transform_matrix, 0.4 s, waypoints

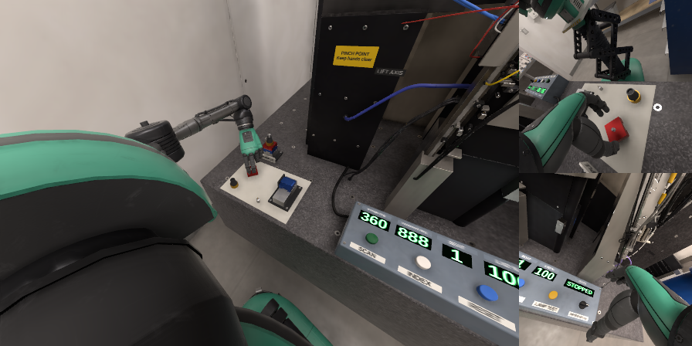R 455 -360 991, 0 0 -100, 100 0 0, 96, tips 15 -12 123, 21 106 124, 4 106 125, -13 107 122, -28 104 102. L 418 477 773, 0 1 -100, 55 83 1, 57, tips 15 -11 125, 24 -83 125, 6 -83 125, -10 -40 66, -22 -39 59. Base. Head 45 41. Camera 131 60 1257, 42 54 -73, 70 -71 -12
right matrix: 0.000 1.000 0.000 0.455 1.000 0.000 0.000 -0.360 0.000 0.000 -1.000 0.991; gripper: 0.096; thumb: 0.015 -0.012 0.123; index: 0.021 0.106 0.124; middle: 0.004 0.106 0.125; ring: -0.013 0.107 0.122; little: -0.028 0.104 0.102
left matrix: -0.833 0.553 0.002 0.418 0.553 0.833 0.011 0.477 0.005 0.011 -1.000 0.773; gripper: 0.057; thumb: 0.015 -0.011 0.125; index: 0.024 -0.083 0.125; middle: 0.006 -0.083 0.125; ring: -0.010 -0.040 0.066; little: -0.022 -0.039 0.059
base: 0.000 0.000 0.000
head: 0.785 0.711

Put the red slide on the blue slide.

left matrix: -0.833 0.553 0.008 0.421 0.553 0.833 0.018 0.477 0.003 0.020 -1.000 0.745; gripper: 0.056; thumb: 0.015 -0.012 0.125; index: 0.024 -0.081 0.125; middle: 0.006 -0.081 0.125; ring: -0.010 -0.040 0.065; little: -0.021 -0.039 0.059
